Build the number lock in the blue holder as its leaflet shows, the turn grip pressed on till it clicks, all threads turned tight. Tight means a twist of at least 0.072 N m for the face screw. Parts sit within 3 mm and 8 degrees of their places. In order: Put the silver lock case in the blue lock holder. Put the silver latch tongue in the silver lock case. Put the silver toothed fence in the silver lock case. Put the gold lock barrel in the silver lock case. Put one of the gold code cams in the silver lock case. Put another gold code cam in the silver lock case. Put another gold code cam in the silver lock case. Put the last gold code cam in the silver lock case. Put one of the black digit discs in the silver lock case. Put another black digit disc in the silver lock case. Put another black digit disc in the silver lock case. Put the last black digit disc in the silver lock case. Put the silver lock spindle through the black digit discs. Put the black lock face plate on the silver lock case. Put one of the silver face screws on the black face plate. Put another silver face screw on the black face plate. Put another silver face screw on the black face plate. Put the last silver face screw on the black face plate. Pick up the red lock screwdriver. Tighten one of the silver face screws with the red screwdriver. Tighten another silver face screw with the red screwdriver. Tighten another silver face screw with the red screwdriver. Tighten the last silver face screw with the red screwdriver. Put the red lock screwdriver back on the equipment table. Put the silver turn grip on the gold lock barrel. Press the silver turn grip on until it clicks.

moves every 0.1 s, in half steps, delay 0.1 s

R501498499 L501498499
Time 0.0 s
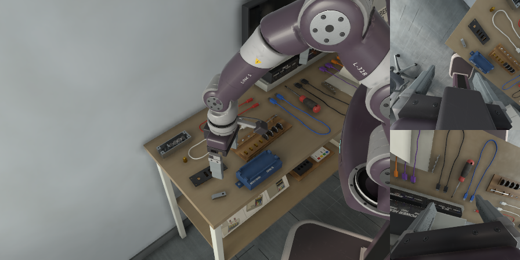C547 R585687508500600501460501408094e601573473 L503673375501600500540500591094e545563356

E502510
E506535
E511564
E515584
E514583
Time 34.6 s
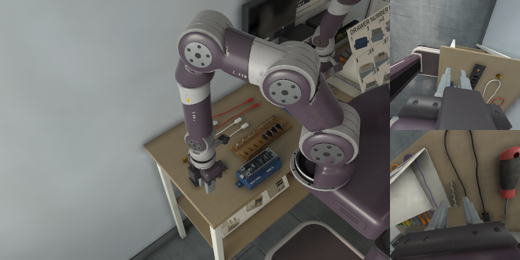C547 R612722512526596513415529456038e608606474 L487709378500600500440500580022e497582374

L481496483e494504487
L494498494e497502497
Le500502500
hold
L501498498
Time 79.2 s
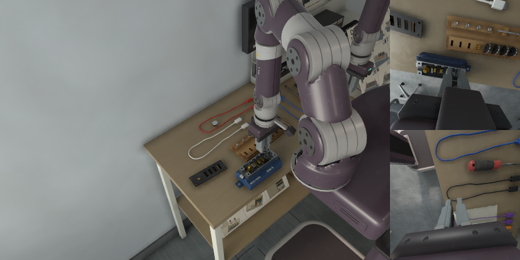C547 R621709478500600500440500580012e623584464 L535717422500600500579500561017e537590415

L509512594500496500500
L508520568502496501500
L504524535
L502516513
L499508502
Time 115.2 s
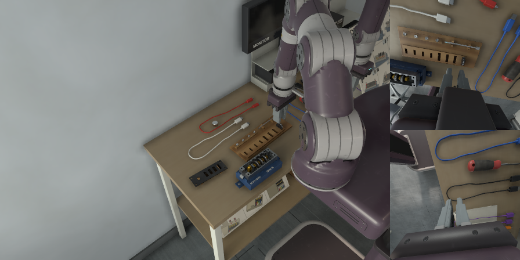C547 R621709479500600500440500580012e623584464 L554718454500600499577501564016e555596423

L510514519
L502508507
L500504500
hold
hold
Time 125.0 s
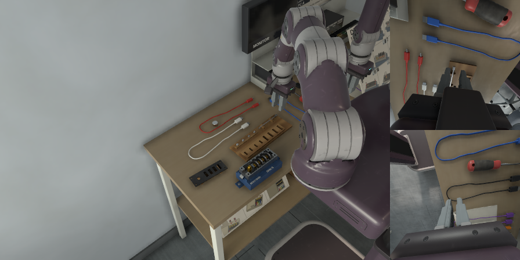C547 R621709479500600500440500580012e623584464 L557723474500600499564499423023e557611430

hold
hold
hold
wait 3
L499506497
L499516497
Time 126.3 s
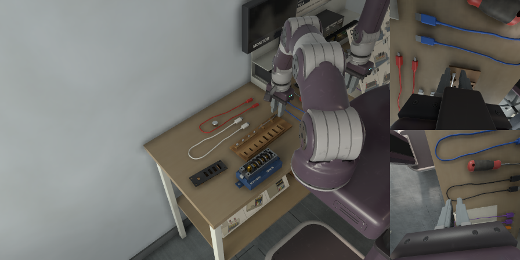C547 R621709479500600500440500580012e623584464 L557732474500600500564500423023e557619431

hold
L501500498
L501500498500498500476
hold
hold
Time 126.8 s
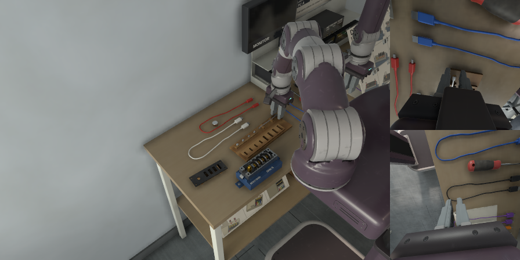C547 R621709479500600500440500580012e623584464 L557734474500600500564500423022e557621431

hold
hold
hold
L499486497
L499474496
L500456494
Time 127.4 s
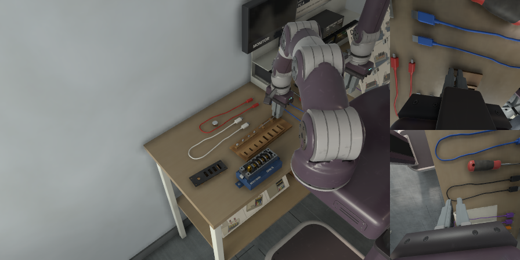C547 R621709479500600500440500580012e623584464 L557734474500600500564500424009e556621431

L502442488500502500500
L508440471
L513450450
L521464423498502499500
L529478400498504499500
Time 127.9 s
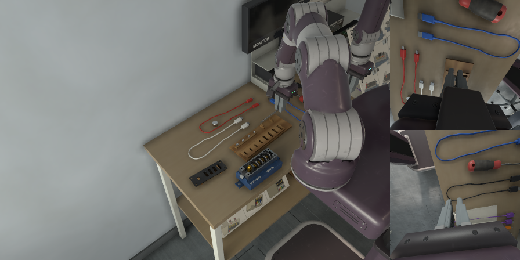C547 R621709479500600500440500580012e623584464 L558721469500600501564501423009e558606428

L533494389
L530508390498504499500
L525522409
L519530435
L509532461
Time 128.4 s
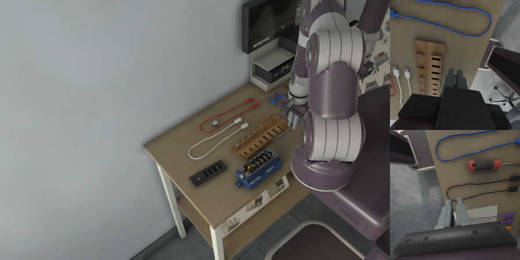C547 R621709478500600500440500580012e623584464 L566720443500600501561500421009e563596421

L504528482
L502518494
L499508496
hold
hold
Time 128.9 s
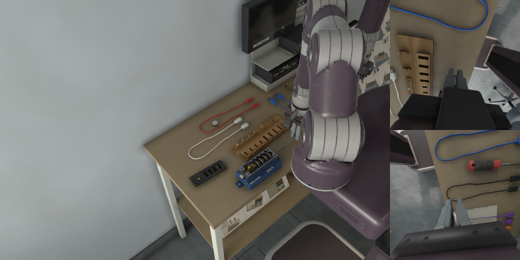C547 R621709479500600500440500580012e623584464 L567727438500600500561500421009e565601422

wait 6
L497500497
L494500494500502500500
L493498491
L491498490
L490498492
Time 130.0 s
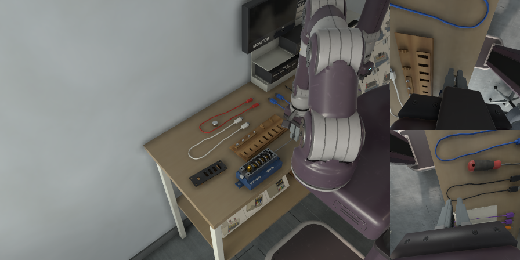C547 R621709479500600500440500580012e623584464 L566727437500600500561500421009e564601421

L490498492
L491498490
L501498498
L501500496
hold
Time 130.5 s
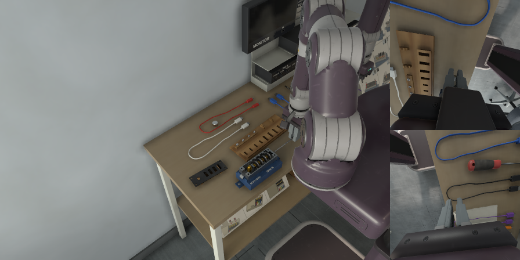C547 R621709479500600500440500580012e623584464 L565727437500600500561500421009e563601421

hold
hold
hold
hold
L503498499
L504498501
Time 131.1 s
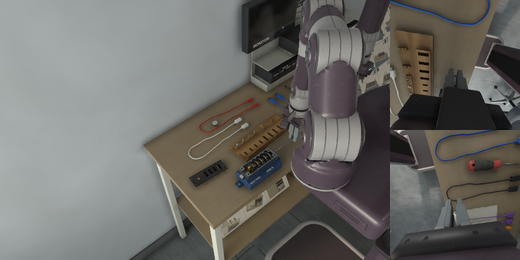C547 R621709479500600500440500580012e623584464 L565727437500600500561500421009e564601421

hold
L501496498
L496496494
L493498491
L491500490
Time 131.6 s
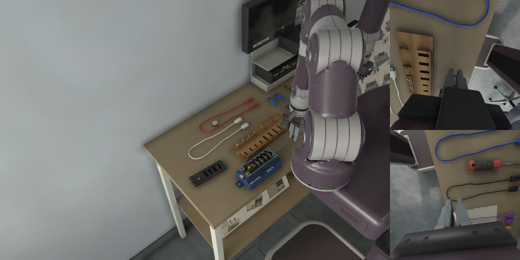C547 R621709479500600500440500580012e623584464 L565726437500600500561500421009e564601421

L489500488
L501500496
hold
L499498497
hold
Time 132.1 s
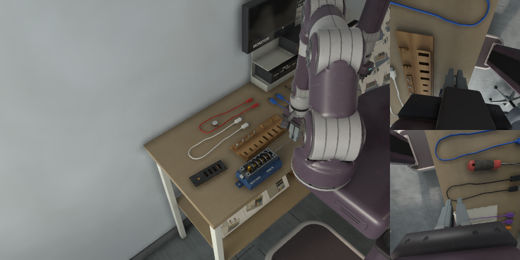C547 R621709479500600500440500580012e623584464 L565726437500600500561500421009e564601421

hold
hold
L501498498
L503498499
L504500501
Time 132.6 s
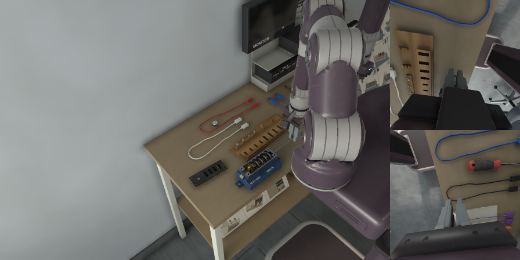C547 R621709479500600500440500580012e623584464 L565726437500600500561500421009e564601421

L502502501
L499502497
L494500494
L493500491
L491498490
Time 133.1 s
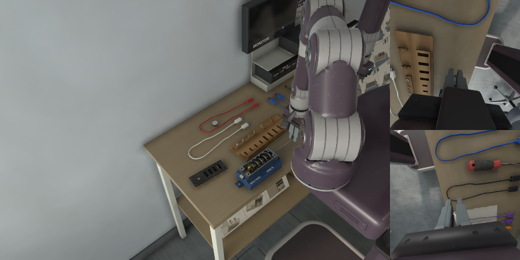C547 R621709479500600500440500580012e623584464 L565727437500600500561500421009e564601421

L499498497500500500500
L501500496
hold
hold
hold
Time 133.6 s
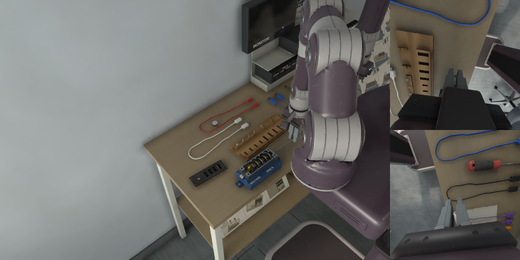C547 R620709479500600500440500580012e623584464 L565727437500600500561500421009e563601421

hold
L499498497
L501498498
L503498499
L504498501
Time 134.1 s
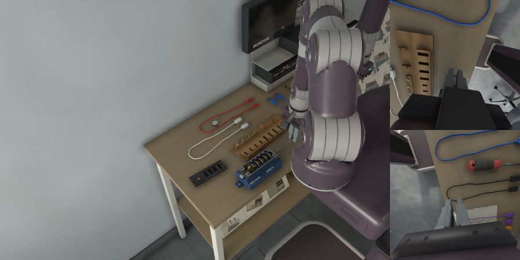C547 R621709479500600500440500580012e623584464 L565727437500600500561500421009e564601421

L502496501
L496496499
L491498495
L490500492
L491498490
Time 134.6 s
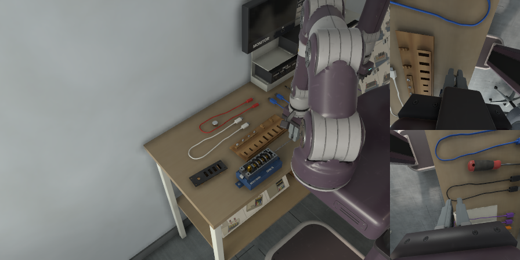C547 R621709479500600500440500580012e623584464 L565727437500600500561500421009e563601421

L491498490499500502500
L491498490
L491500490
L491500490
L491498490
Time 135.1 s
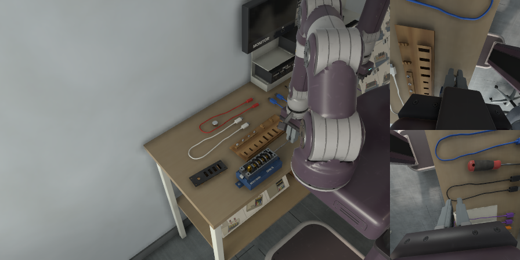C547 R621709479500600500440500580012e623584464 L563727435500600500561500421009e562601421

L491498490
L491498490
L491498490
L491498490
L491498490
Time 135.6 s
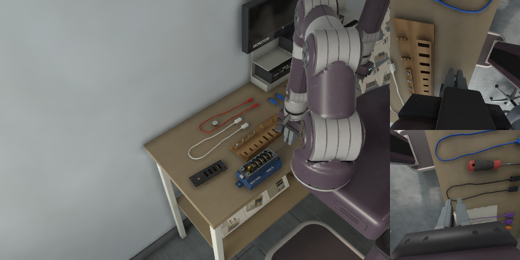C547 R621709479500600500440500580012e623584464 L560727433500600500561500421009e560600421

L491498490
Re499500502 L491498490e492502493
L491500490e493500491
Re499500502 L490498492e491502490
Re499500504 L490498492e493500491
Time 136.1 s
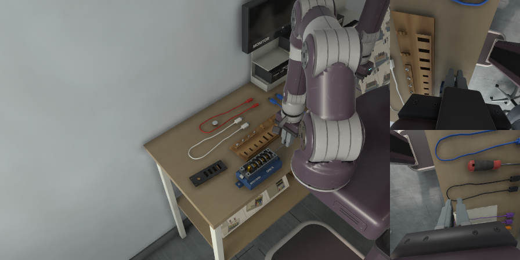C547 R621709479500600500440500580012e623584464 L558727431500600500561500420009e558600420

Re498500506 L490498492e493500491
L491498490
L493498491
L493500491
L491500490
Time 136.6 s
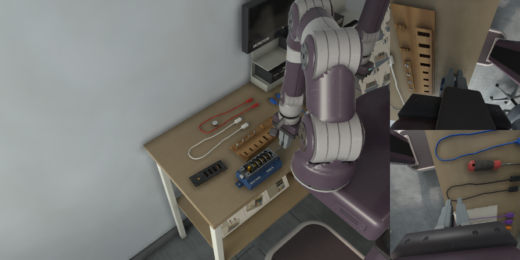C547 R621709479500600500440500580012e623584465 L555727429500600500561500421009e556600418

L491498490e489498507
Re499500496 L491498490e489496513
L491500490e492500506
L491500490
L491496490
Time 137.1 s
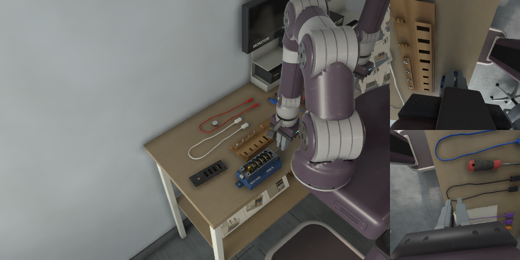C547 R621709479500600500440500580012e623584464 L553727428500600500561500421009e554600419

L491498490
Re500500500 L491498490e491498507
L491498490e490498511
Re501500498 L491500490e490500511
Re501502496 L491500490e492500506
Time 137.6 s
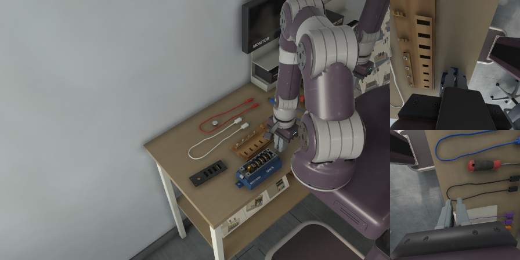C547 R621709479500600500440500580012e623584464 L551727426500600500561500420009e551600419

L491498490e492498504
L491498490
L491498490
L491500490
L490500492
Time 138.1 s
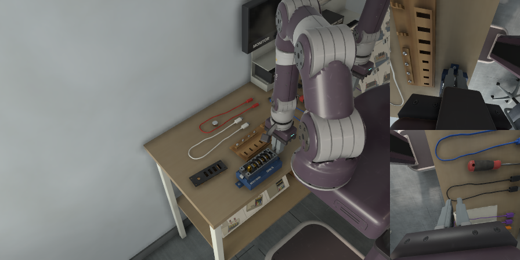C547 R621709479500600500440500580012e623584463 L548727424500600500561500421009e549599419

L492498493
L494498494
L496498494
L498498495
hold
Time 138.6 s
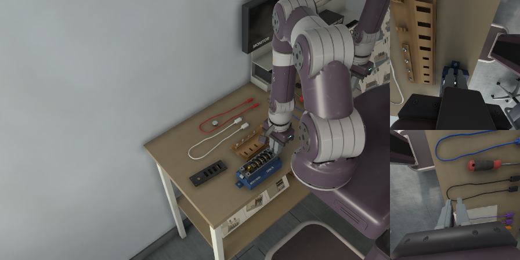C547 R621709479500600500440500580012e623584463 L546727423500600500561500421009e547599419

hold
L499500496500500500510
hold
hold
hold
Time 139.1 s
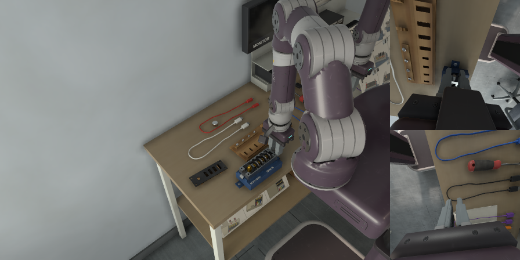C547 R621709479500600500440500580012e623584463 L546727423500600500561500420019e547599419

L499496497
L499486497
L497474497
L496460494
L490456492500500500540
L467466491500500500540
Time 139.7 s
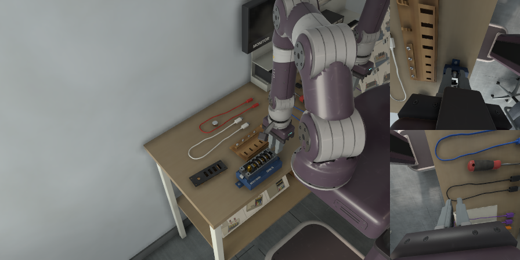C547 R621709479500600500440500580012e623584463 L546722422500600500561500420019e547595417

Re499500502 L441480488500500500528e454484469
Re499500504 L412490484500504500500e432496459
Re499500504 L390496476500506500500e417502458
L376500473500506500500e405504462
L368502473500506500500e404508460
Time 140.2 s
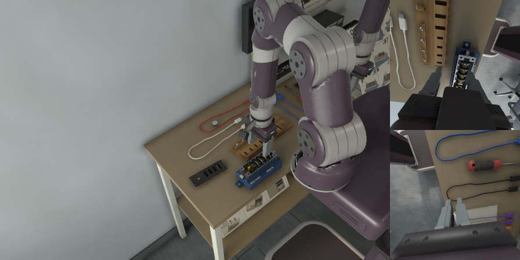C547 R621709479500600500440500580012e623584464 L529717419500600500559500419060e533590409

Re499500502 L368504473499506502500e412514456
L370506471499506502500
L388512474499506504500
L410520479
L443526486
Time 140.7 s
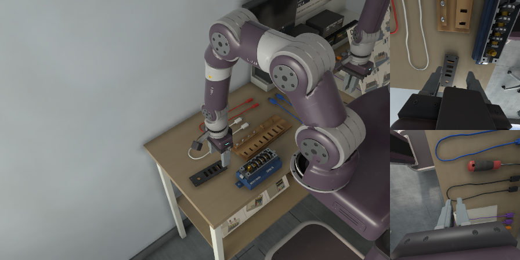C547 R620709478500600500440500580012e623584464 L496719412501600500554499416060e511594398

L468526493501502503500
L488518498
hold
L501500498
L501500498
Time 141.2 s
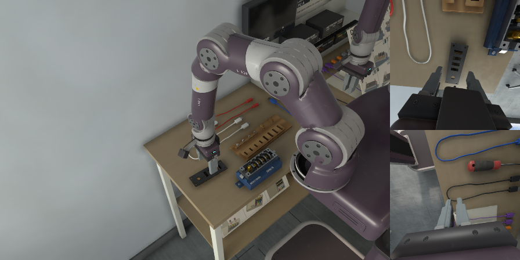C547 R620709479500600500440500580012e623584464 L488724411500600500553500415060e505600397

hold
hold
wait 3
L502498501
hold
hold
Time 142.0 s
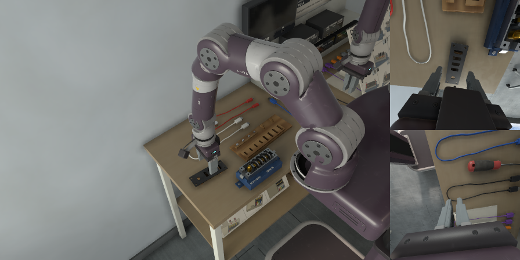C547 R620709478500600500440500580012e623584464 L488725411500600500553500415060e505600397

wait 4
L499506496
L499516496
L500532494
L498544493
L498542495
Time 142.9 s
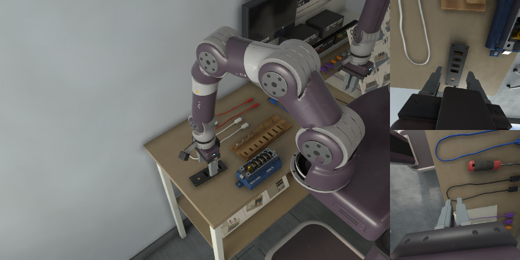C547 R620709478500600500440500580012e623584464 L488728410500600500553500415060e504604397

L499532496
L501518498
L501508498
hold
hold
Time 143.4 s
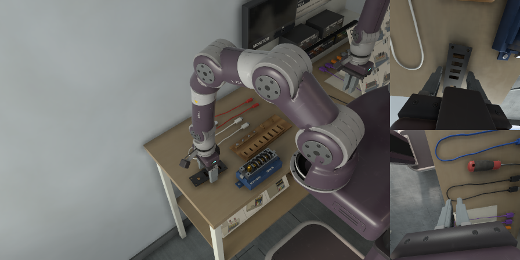C547 R620709478500600500440500580012e623584464 L488736410500600500553500415060e502611398

hold
L500498500500500500460
L502498501500500500460
L503498499500500500460
L501498498500500500490
L501498498500500500490
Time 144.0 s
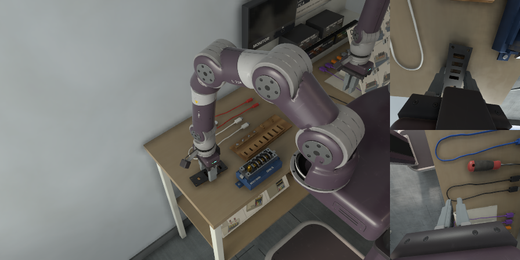C547 R620709479500600500440500580012e623584464 L488736410500600500553500415045e502611399

L501498498500500500490
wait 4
L501486498
L501470498
L501444498
L503424499
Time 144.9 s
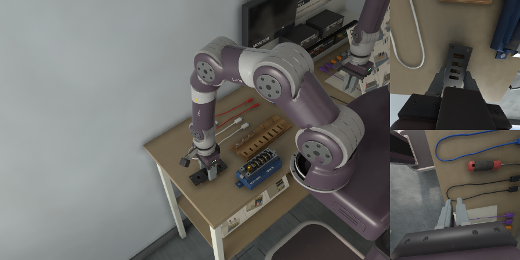C547 R620709479500600500440500580012e623584464 L488733410500600500553500415045e503608398

L507422498
L515434501
L540450508498498499500
L569466516498496499500
L601480521501492498500
